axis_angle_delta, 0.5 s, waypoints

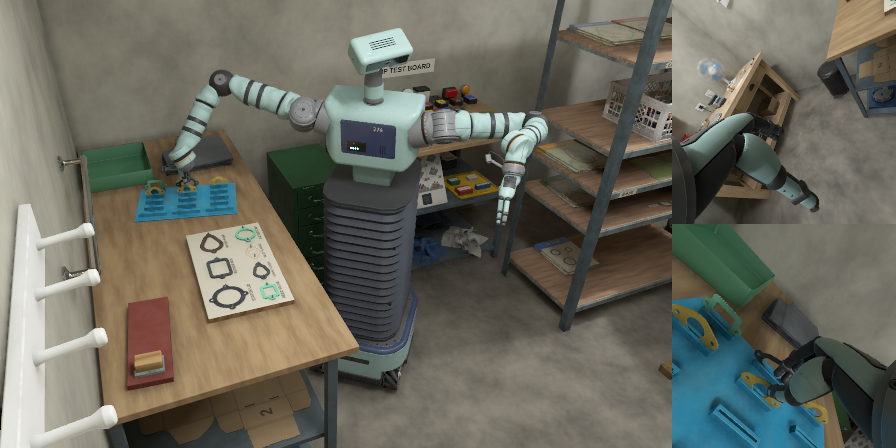R 167 -680 65, -11 -5 -99, -89 -44 12, 12, tips 12 26 105, 17 51 106, 3 52 105. L 322 458 224, 0 0 -100, -100 0 0, 81, tips 13 10 103, 18 -89 104, 3 -89 105. Base. Camera 1857 388 1126, -81 -23 -54, -28 96 1

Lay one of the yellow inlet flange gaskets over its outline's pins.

right position: -0.1 0.0 -0.9; rotation: -0.95 -0.32 0.03 0.1; gripper: 1.2; thumb: 0.0 0.0 0.0; index: 0.0 0.0 0.0; middle: 0.0 0.0 0.0
left position: 0.0 0.0 0.0; rotation: -1.00 -0.05 0.03 0.1
base: 0.0 0.0 0.0
